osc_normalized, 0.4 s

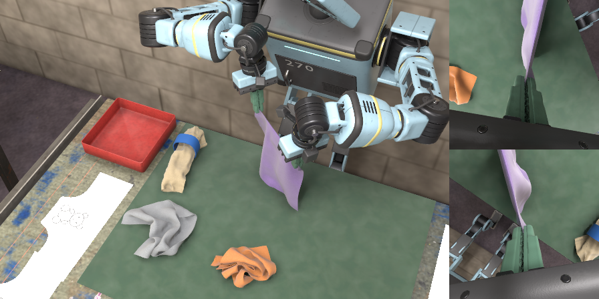R 397 -68 1074, 11 16 -98, 76 -65 -2, 2. L 536 101 1073, -14 -15 -98, -76 64 1, 2. Base. Camera 1405 362 2158, -58 -31 -75, -44 90 -3

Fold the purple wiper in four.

[0.092, -0.079, -0.112, -0.019, 0.009, 0.008, 1.00, 0.098, -0.078, -0.111, 0.020, -0.017, 0.003, 1.00, 0.000, 0.000, 0.000]
